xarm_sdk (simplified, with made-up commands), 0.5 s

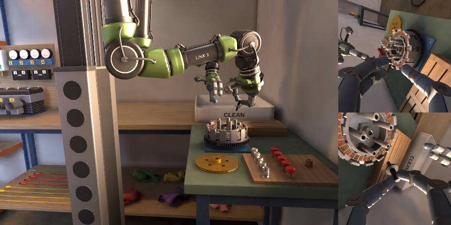R 443 21 1025, -5 78 -62, -47 53 70, 40, tips 0 -7 145, 12 12 145, -12 90 139. L 360 174 1015, 9 -87 -48, -20 46 -87, 20, tips 0 19 146, 12 -18 146, -12 -19 147. Base. Camera 296 -873 1167, -13 97 -20, 99 12 -3
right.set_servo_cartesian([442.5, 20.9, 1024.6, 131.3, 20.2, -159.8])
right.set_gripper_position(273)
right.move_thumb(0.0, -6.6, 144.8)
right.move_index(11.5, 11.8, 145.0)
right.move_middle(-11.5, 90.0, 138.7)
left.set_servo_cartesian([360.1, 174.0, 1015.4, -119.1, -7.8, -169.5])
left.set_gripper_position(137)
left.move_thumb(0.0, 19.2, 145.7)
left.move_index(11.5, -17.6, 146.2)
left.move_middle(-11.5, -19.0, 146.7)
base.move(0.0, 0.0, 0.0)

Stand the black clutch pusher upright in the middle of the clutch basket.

right.set_servo_cartesian([409.4, 25.9, 1022.7, 149.9, 22.5, -141.6])
right.set_gripper_position(175)
right.move_thumb(0.0, 1.0, 141.2)
right.move_index(11.5, 2.1, 141.2)
right.move_middle(-11.5, 89.2, 138.8)
left.set_servo_cartesian([360.4, 174.3, 1015.7, -119.0, -7.7, -169.8])
left.move_thumb(0.0, 19.6, 145.8)
left.move_index(11.5, -17.2, 146.1)
left.move_middle(-11.5, -18.5, 146.7)
